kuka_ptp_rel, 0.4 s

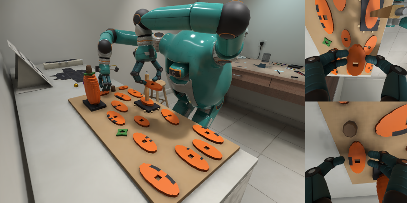R joints 102 78 -72 116 85 -81 -20, 502 -234 844, 15 -2 -99, 12 99 0, 50, tips 0 -34 132, 12 33 132, -12 33 132. L joints 134 60 -84 109 -71 97 -106, 454 126 973, 2 17 -98, -100 5 -1, 37, tips 0 29 130, 12 -24 131, -12 -27 131. Torso joints 376. Base. Camera 853 632 1206, -57 -69 -44, -77 63 1

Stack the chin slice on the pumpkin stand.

R: PTP_REL {A1 -0.14, A2 0.10, A3 0.07, A4 0.03, A5 -0.05, A6 0.20, A7 -0.02}
R: GRIP(50.7)
L: PTP_REL {A1 3.64, A2 -7.17, A3 2.29, A4 -4.58, A5 3.92, A6 2.51, A7 6.46}
L: GRIP(22.5)
